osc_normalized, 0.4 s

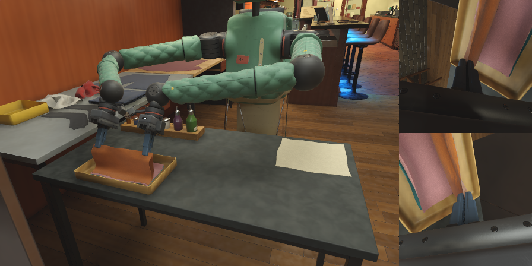R 872 -422 104, 58 0 -82, 82 -1 58, 2. L 873 -220 103, 58 -1 -82, -82 1 -58, 2. Base. Camera 1555 257 525, -85 -34 -41, -36 93 -5

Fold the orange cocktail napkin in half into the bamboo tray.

[-0.117, -0.006, -0.091, -0.006, -0.079, 0.003, 1.00, -0.114, 0.004, -0.092, 0.013, -0.090, 0.000, 1.00, 0.000, 0.000, 0.000]
